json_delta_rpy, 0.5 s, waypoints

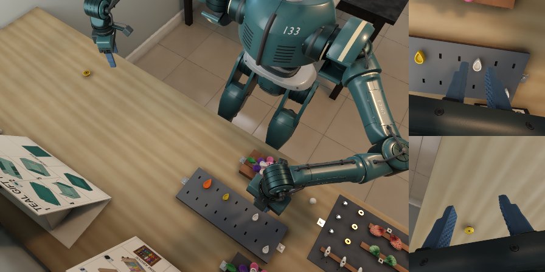R 361 -480 158, 1 0 -100, 77 64 1, 62. L 492 246 95, 0 -1 -100, 8 100 -1, 25. Base. Camera 806 255 962, -40 -29 -87, -59 81 1

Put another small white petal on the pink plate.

{"right": {"position": {"x": -0.1, "y": 0.0, "z": -0.1}}, "left": {"position": {"x": 32.3, "y": 4.4, "z": -38.4}, "rotation": {"roll": 0.4, "pitch": -0.3, "yaw": 4.9}}, "base": {"forward": 0.0, "left": -0.1, "turn_left": 0.0}}
